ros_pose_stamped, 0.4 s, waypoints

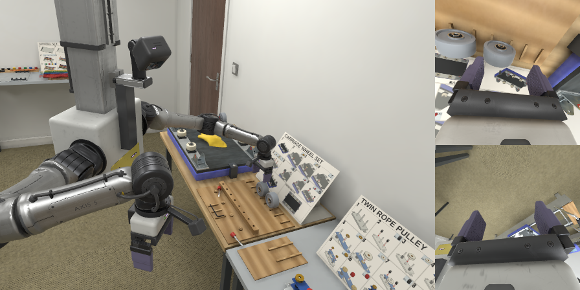R 407 -449 438, 0 0 -100, 0 -100 0, 94. L 581 421 115, -1 -1 -100, -66 75 0, 82. Base. Camera 617 -883 932, -18 87 -46, 97 24 7
right_pose: {position: {x: 0.4070, y: -0.4486, z: 0.4385}, orientation: {x: 1.000, y: 0.000, z: 0.000, w: 0.001}}
right_gripper: {position: 0.0940}
left_pose: {position: {x: 0.5808, y: 0.4208, z: 0.1151}, orientation: {x: 0.352, y: -0.936, z: 0.001, w: 0.005}}
left_gripper: {position: 0.0817}
base: {forward: 0.0000, left: 0.0000, turn_left: 0.000}

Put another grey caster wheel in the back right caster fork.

right_pose: {position: {x: 0.4066, y: -0.4487, z: 0.4383}, orientation: {x: 1.000, y: 0.000, z: 0.000, w: 0.000}}
left_pose: {position: {x: 0.5980, y: 0.4115, z: 0.1126}, orientation: {x: 0.316, y: -0.949, z: 0.001, w: 0.000}}
